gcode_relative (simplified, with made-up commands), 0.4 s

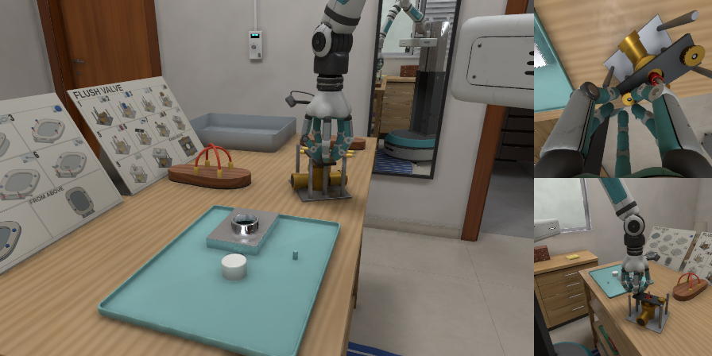R 563 -27 121, 0 0 -100, -51 -86 0, 30, tips 0 -23 146, 26 -2 147, 11 21 146, -13 19 147, -22 -7 147. Base. Camera -31 593 372, 75 -56 -35, -60 -80 -1

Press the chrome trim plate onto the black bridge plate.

G91 G1 X-9.5 Y73.1 Z3.6 A0.0 B0.0 C0.0 S45.9
M100 (thumb) 0.0 -10.1 0.1
M100 (index) 7.5 -9.7 0.2
M100 (middle) 6.5 7.5 0.0
M100 (ring) -5.8 7.9 0.6
M100 (little) -8.6 -2.5 -0.4
